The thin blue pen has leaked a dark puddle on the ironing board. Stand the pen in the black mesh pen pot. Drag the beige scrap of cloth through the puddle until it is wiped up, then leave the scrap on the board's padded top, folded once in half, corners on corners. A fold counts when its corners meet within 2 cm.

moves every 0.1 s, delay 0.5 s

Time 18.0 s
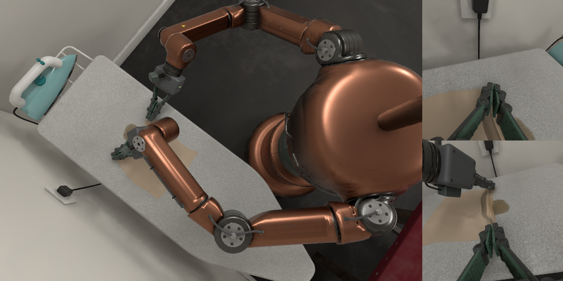C583 R451770306456558431416500554002e543765402 L422770269428566479472500596002e521716213

R470500529501501499500 L471500528500512507500
R470500529501502499500 L471500527500512507500
R470499528 L471499527500513507500
R470497527502502499500 L472497526500512508500
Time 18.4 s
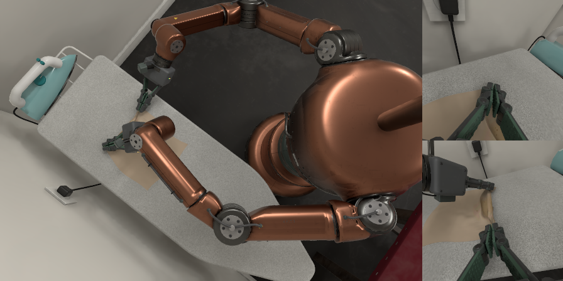C583 R442770314455559433417500555002e541762402 L413770277421560488485500599002e520718218

R473493525 L474493524500512507500
R483481516 L484482515
R494469507e490484499 L494469506500505503500
R504458498 L504457497
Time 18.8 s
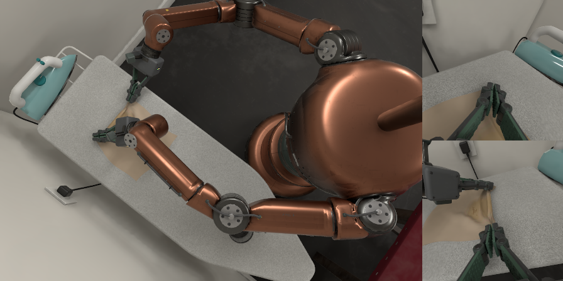C583 R432770322455560434417501556002e537759401 L404770286416555498497500600002e520720225

R511451491 L510451491
R515449487500499500500 L515449486500499500500
R519448484 L519448484500497499500
R523447481499497501500 L523446480500496498500
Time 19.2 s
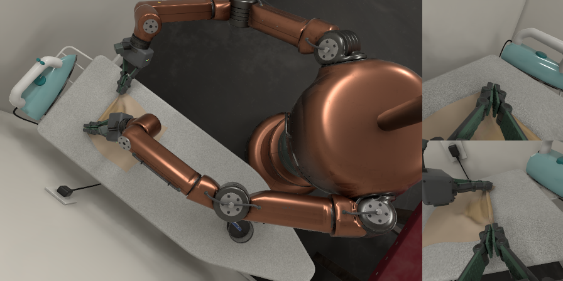C583 R424768329455561435418501557002e533755399 L397768292413550507509500600002e521721233

R527446479 L526446478500495498500
R528446477498497501500 L528446477500495497500
R529448476498497501500e493483501 L528447476500495497500
R528450476498497501500e492484499 L528450476500494497500
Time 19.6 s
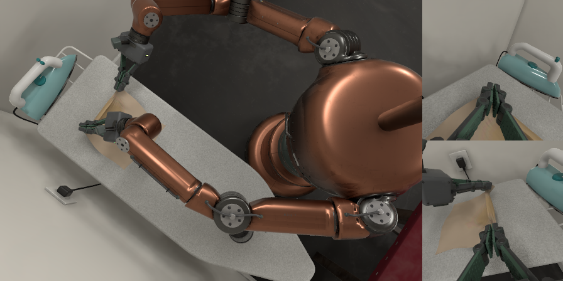C583 R427754327455561435418500557002e531750400 L399754290413549508509500600002e520715226

R529453476498497501500e492485498 L529452476500494497500
R529456476498496501500 L529456476500493496500
R530460476498496501500 L529458475500492496500
R530462475498495501500 L529462475500492496500
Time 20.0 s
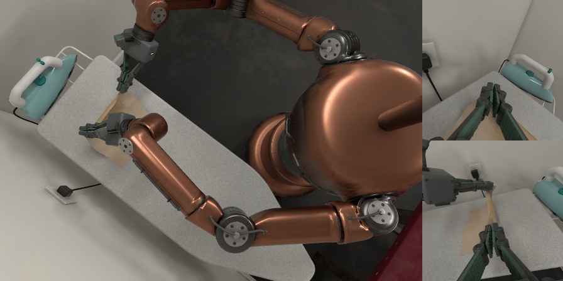C583 R435738321456560434417500555002e529743402 L407738284414550504505500600002e520706216

R530465475497495501500 L530465475500491496500
R532472473497495501500 L532472473500490495500
R534482472497494502500 L534480472500490495500
R535496471497494502500 L534494471500489495500
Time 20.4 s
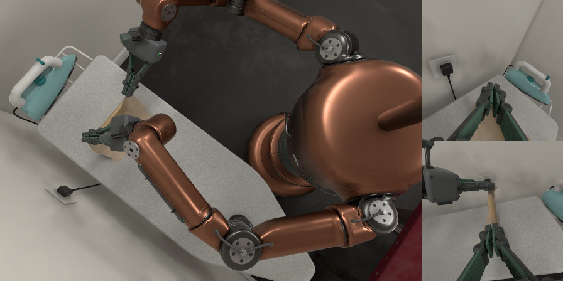C583 R443724314457559431415500553002e527738402 L415724277415553499499499600002e522697208

R535509471497494502500 L533508471500489495500
R534520472497495501500 L532519472500489495500
R533526472497496501500 L532526471501490495500
R534529472497496500500e509528497 L534530471501490495500
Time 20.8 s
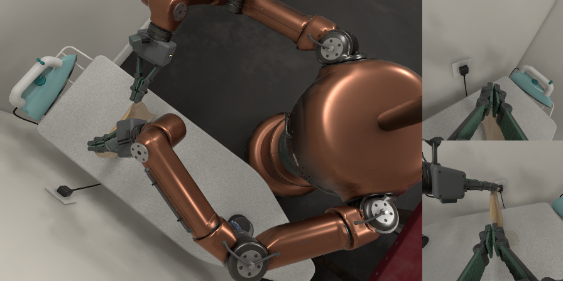C583 R453714307460556428413500549002e525735401 L425714270418556492490499599002e525690203

R536531470 L535532470501490495500
R537532469499498500500 L536532469501491494500
R537532469499498501500 L535532469501491494500
R537531469 L535531469501491494500
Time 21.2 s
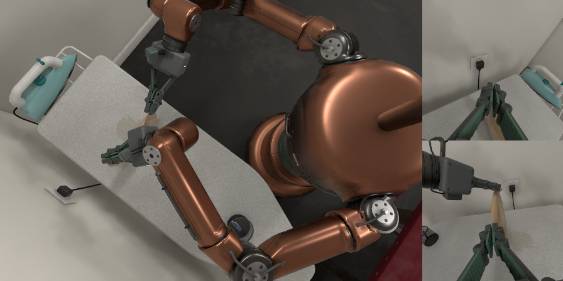C583 R463716298463553424410499544002e526738401 L435715262421560484479500598002e527688197

R537530470 L535530469502491495500
R536528470499500500500 L535529469502491495500
R536526470 L535527470502491495500
R536524470 L535525469502491495500
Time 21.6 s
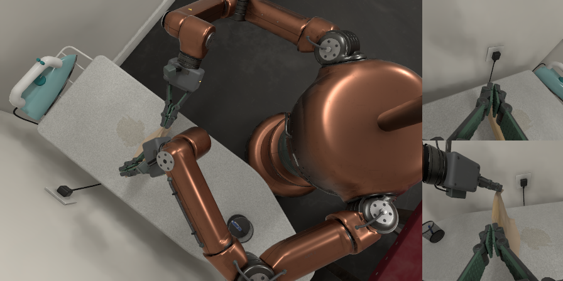C583 R474725290464552422409500542002e529746400 L445725253426564477470500596002e529690190

R537523470 L535523470502491495500e512505477
R537522470500500500500 L535522470502491495500
R536521470500501500500 L534521470502492495500
R533519472 L532519473502492495500
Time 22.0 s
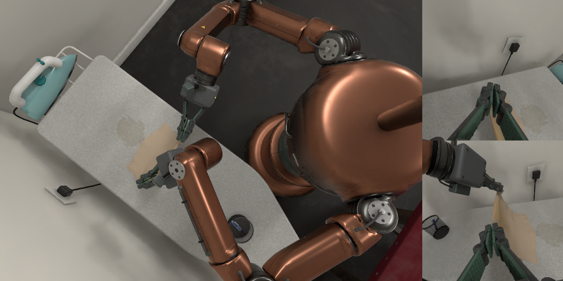C583 R485735281464551421409500541002e531752399 L456734244432568472462499592002e532694182

R528516477 L527517476501493496500
R519511484 L519511484
L510506491500497498500
hold
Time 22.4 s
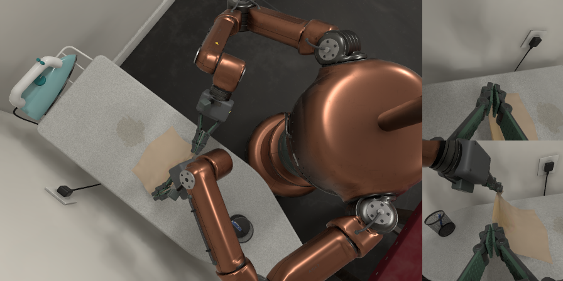C583 R496742272464550421409500542002e531756396 L466741235438571468454499589002e535696174

hold
hold
hold
R499499501 L499499502
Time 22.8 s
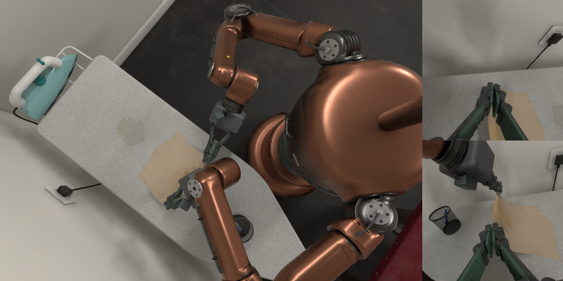C583 R504747265463550422410500543002e530760391 L474746228442574465448500586002e539698169

R492497509 L492497509
R483495517499499500500e509499515 L483495517500501500500
R474496527e515498522 L474495526
R468499532 L468499532
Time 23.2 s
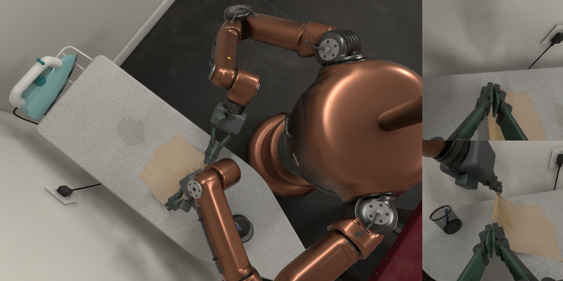C583 R505747265463550422409500542002e530761390 L475746228443575465447500585002e539698168

R466507535500501500500 L466507533500500500500
R466516534501503500500 L466515533501499500500
R468523532502504500500 L468523531501498499500
R471527530502505499500 L470527529501498499500
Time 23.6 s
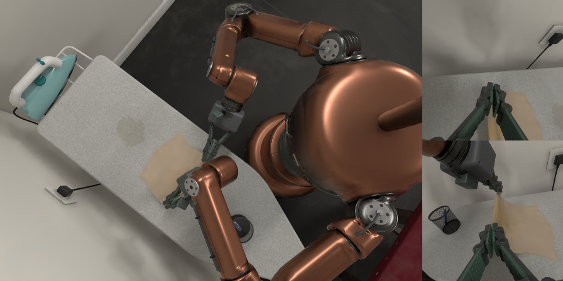C583 R502746267464550422409500542002e530760391 L472746230443575465448500585002e538698170

R473528527502505499500 L472529526501497499500
R476528525502505499500 L475529524502498499500
R478528522502505500500 L477528522502498499500
R480528520502505500500 L479528519502498498500
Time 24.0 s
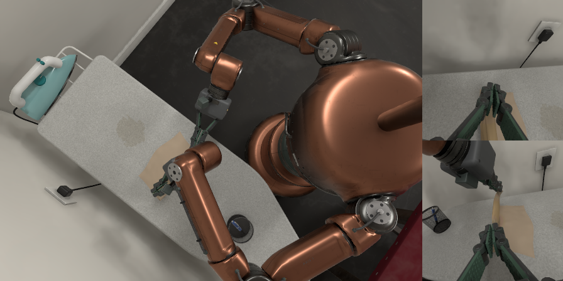C583 R492748277463550422410500543002e536760399 L462748240444575465447500585002e531699181

R484527516502505499500 L483526515502498498500
R489525511501504499500 L489525511
R497521504501503499500 L497521504501499499500
R504517497 L504518497501499500500
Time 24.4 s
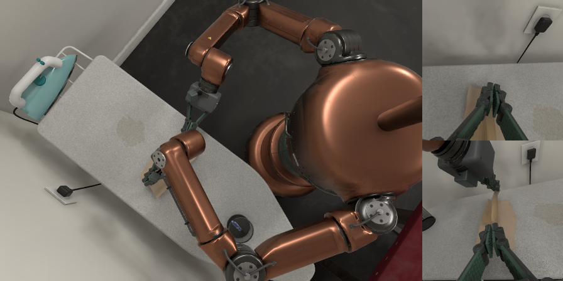C583 R483757285460552425412500547002e542762404 L453756248447577464445501583002e526704191

R509515492 L508515493
R510513491501501500500 L510513491
R508510493 L508509493
R505506496 L505506495
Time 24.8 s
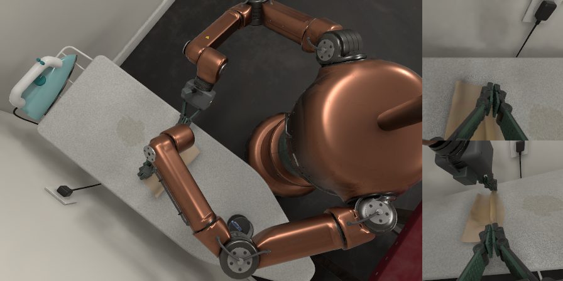C583 R478765290457554428414500551002e546764406 L448764252449578464443500582002e523709199

hold
hold
hold
hold
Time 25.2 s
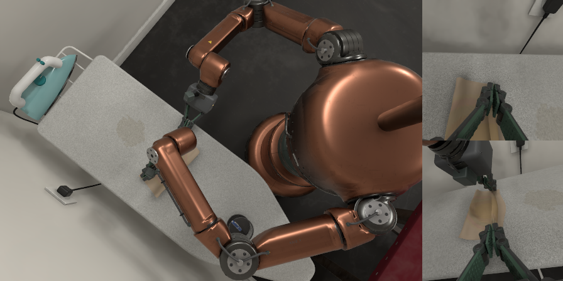C583 R480769288456554428415500552002e548767406 L450769251449579465443500582002e524712197

R500500500500500500529 L500500500500500500529
hold
hold
hold
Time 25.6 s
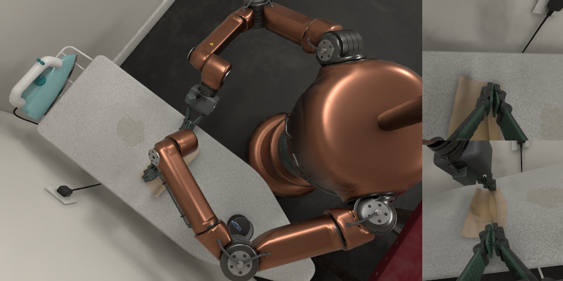C583 R481771287456555429415500553002e549767405 L451770250449579465442500582002e524713196

hold
hold
hold
hold
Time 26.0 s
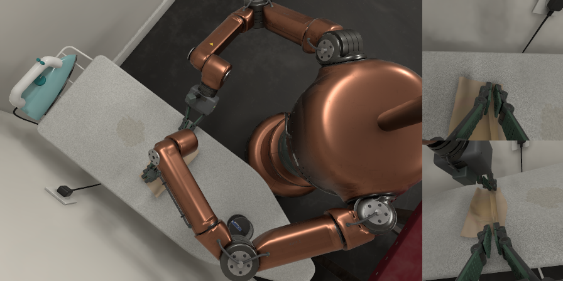C583 R481771287456555429415500552013e549767405 L451770250449579465442500582011e524713196

hold
hold
R502488502 L503487501
R504475506 L506474501
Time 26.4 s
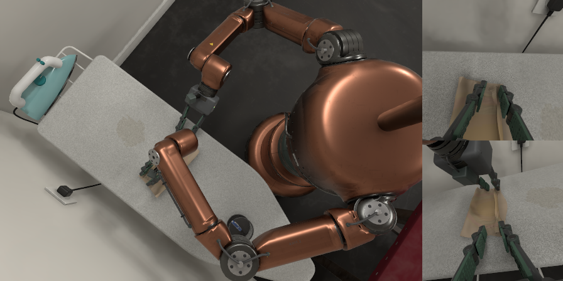C583 R481771287456555429415500552031e549767405 L451770250449579465442500582031e524713196

R505463514 L512459496
R506458524 L518451488
R506460534 L524449475
R505463541 L529449464
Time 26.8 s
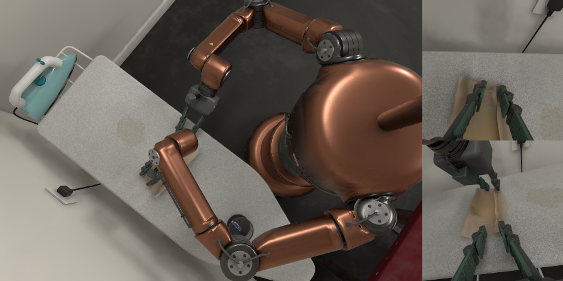C583 R481771287456555429415500553031e549767405 L451770250449579465442500582031e524713196

R504467544 L532452458e522464457
R504470543e523482525 L531455458e524460459
R503475538 L527462464e523464466
R502481530 L522470471
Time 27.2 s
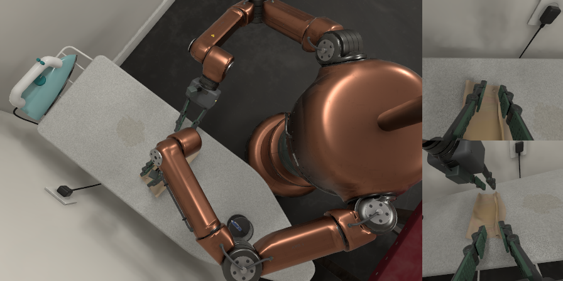C583 R482761292456555429415500553031e547763408 L454759249449579465443499582031e525708194

R501488520 L514481481
R500493510
hold
hold
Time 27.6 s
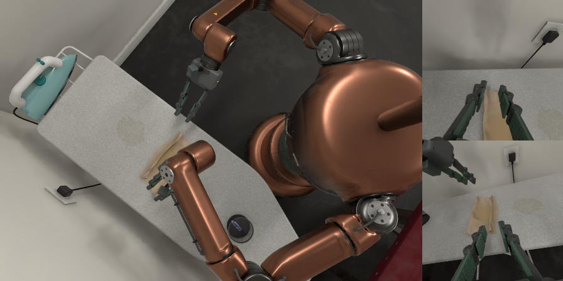C583 R483750305456555429415500553031e552755417 L463745237449578465443499582031e531698182

hold
hold
hold
hold
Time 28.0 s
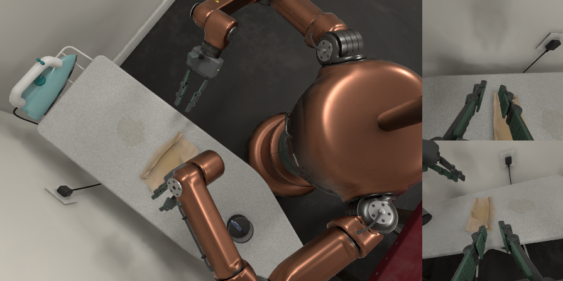C583 R483747311456555429415500552031e556753420 L468738231449579465443499582031e536692175

hold
hold
hold
hold
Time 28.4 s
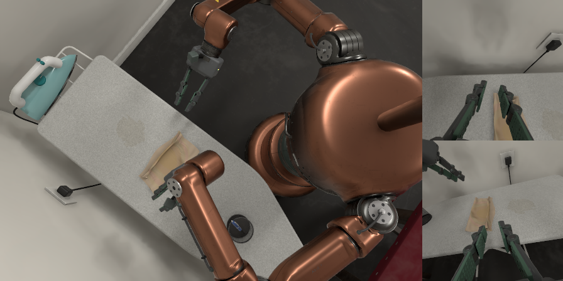C583 R483746311456555429415500552031e556753421 L468738231449579465442500582031e536691175

hold
hold
hold
hold
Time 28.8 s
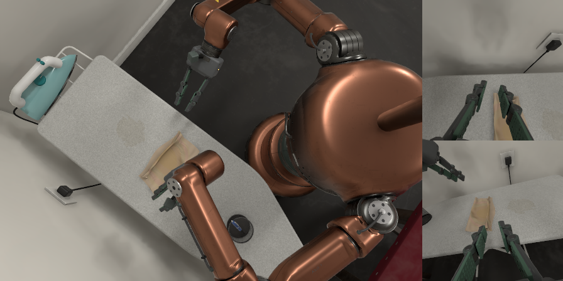C583 R483747311456555429415500552031e556753420 L468738231449579465442500582031e536691175

hold
hold
hold
hold
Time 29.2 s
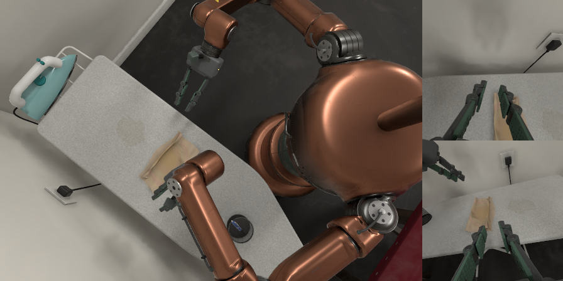C583 R483747311456555429415500552031e556753420 L468738231449579465442500582031e536691175

hold
hold
hold
hold
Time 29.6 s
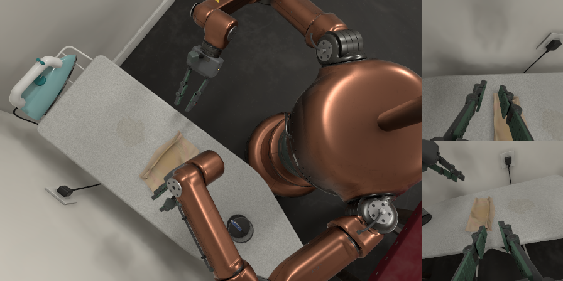C583 R483747311456555429415500552031e556753420 L468738231449579465442500582031e536691175

done
